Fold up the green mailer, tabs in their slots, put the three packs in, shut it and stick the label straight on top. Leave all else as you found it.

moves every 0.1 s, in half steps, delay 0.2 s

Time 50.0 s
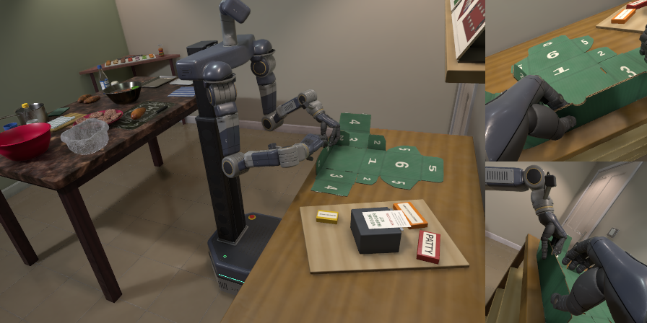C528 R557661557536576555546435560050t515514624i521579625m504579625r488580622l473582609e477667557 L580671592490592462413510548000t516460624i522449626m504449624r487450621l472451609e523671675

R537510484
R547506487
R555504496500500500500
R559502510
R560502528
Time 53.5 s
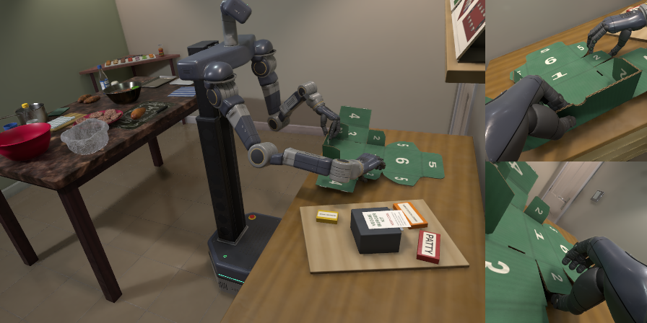C528 R604674532541585535564447555051t514513625i521579625m504579625r488580622l473582609e504647538 L579667592488592464412508547000t516460624i522449626m504449624r487451621l472452609e524671674

R513472526494500508500 L504526498
R521472535491500511500 L505526497
R531476551489502514500t502502500
R538486564487500515500 L501526498
R540502569491500511500t502503499
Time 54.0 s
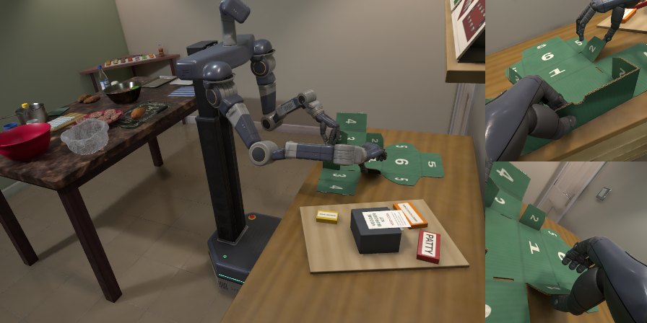C528 R609667541532591528569458558051t515513625i521579625m504579625r488580622l473582609e507645538 L579671592490592462412510547000t517460624i522449626m504450623r488452621l473453608e522671675

R536520566495500506500
R528538557499500502500t500503500
R523542542503500497500
R512528523
R505510507
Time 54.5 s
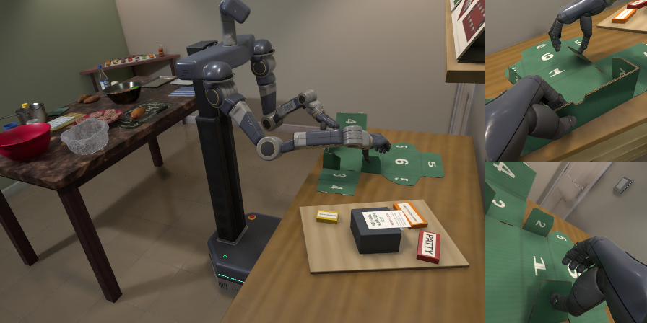C528 R616672556527593524571464560050t516514624i521579625m504579625r488580622l473582609e513645544 L579671592489592462412510547000t517460624i522449626m504450623r488452621l473453608e522672675

hold
Rt499501500
Rt499500500
hold
R503504497t499499500
hold
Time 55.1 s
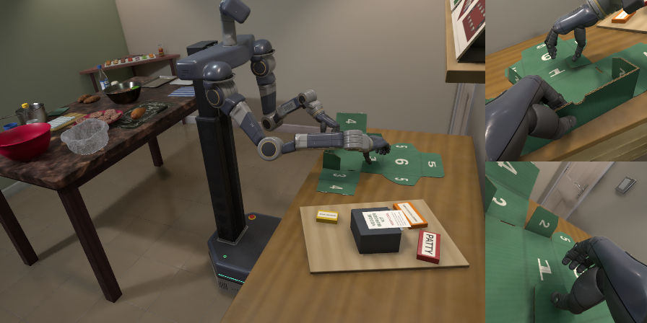C528 R617674558528593525571463560048t515516624i521579625m504579625r488580622l473582609e513646544 L579671592489592462412510547000t517460624i522449626m504450623r488452621l473453608e522672675

Rt499498500
hold
hold
R489466476503496497500t500505500i500495500m500495500r500495500l500495500e494488479
R476434454504492495500t500505500
R466428441504490495500i500495500m500495500r500495500l500495500 L498526499
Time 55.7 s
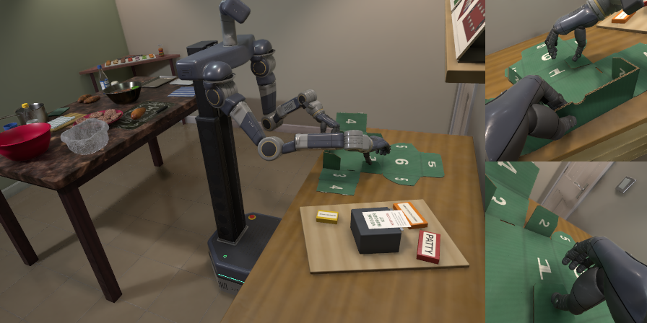C528 R616669555529592526569461561045t515517624i521577625m504577625r488577622l473579609e513645543 L579671592489592462412509547000t517460624i522449626m504450623r488452621l473453608e522671675

R457444442504490495500t500504500i500496500m500496500r500496500l500496500
R445468437507494495500t501509498i500495499m500497499
R434490436508496494500t500502500i500498500m500498500
R425504434508498494500t501510498i500495499m500496499
R424506432508498494500t502521494i499489498m500493498 L497526500
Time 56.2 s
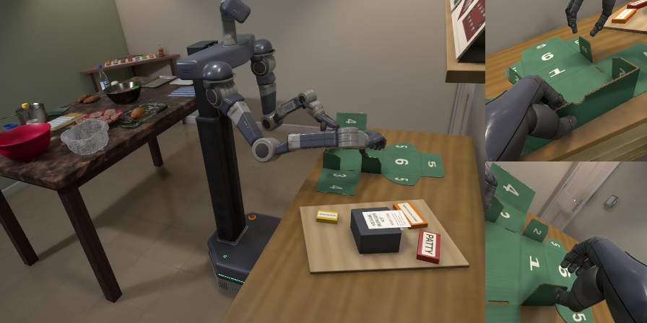C528 R603659540532589532563455563031t516525623i521571625m504572625r488572622l473574609e506644535 L579671592490592462412510547000t517460624i522449626m504450623r488452621l473453608e522671675

R424510432507498495500t500497501i500501501m500501501
R424508435507498495500t499490502m500503501e454508483
R424508435508500494500e456506482 L496526499
R425510436508500494500
R428520446507498495500 L494528501
